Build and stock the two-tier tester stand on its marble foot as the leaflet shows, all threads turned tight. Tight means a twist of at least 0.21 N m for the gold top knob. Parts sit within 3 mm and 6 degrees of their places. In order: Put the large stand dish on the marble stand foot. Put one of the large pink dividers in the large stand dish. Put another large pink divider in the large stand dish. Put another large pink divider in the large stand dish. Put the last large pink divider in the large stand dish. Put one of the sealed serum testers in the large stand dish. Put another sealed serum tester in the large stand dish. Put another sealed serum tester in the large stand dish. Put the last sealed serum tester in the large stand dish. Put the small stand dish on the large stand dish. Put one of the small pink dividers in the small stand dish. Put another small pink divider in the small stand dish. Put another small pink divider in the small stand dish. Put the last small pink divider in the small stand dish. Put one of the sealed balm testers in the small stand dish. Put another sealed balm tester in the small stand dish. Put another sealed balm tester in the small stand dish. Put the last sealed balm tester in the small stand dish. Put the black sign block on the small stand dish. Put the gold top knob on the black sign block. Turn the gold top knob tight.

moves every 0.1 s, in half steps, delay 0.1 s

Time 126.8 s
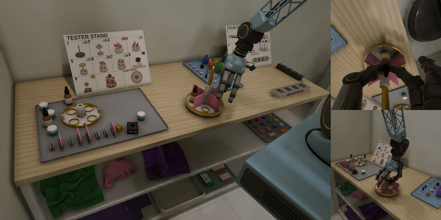C537 R582638493480598496494495400015t500480675i530594676m500518677r470595676e634479436

R498518500502500500500
R500514500
R500514500
hold
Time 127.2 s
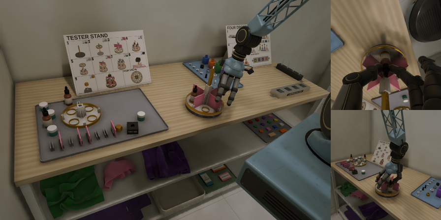C537 R581642493480598497494495400015t500480675i530594676m500518677r470595676e634482439

hold
hold
hold
hold
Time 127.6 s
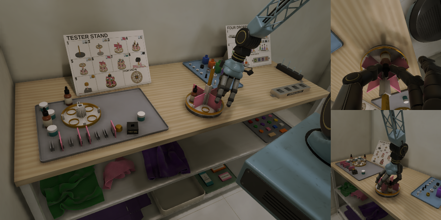C537 R582644493480598497494495400015t500480675i530594676m500518677r470595676e633482439

R500500500t500509497m500485495
Rt500501500m500499500
Rt500499500m500501500
hold
Rt500499499m500500499
hold
Rt500495500i500502499m500505500r500502499
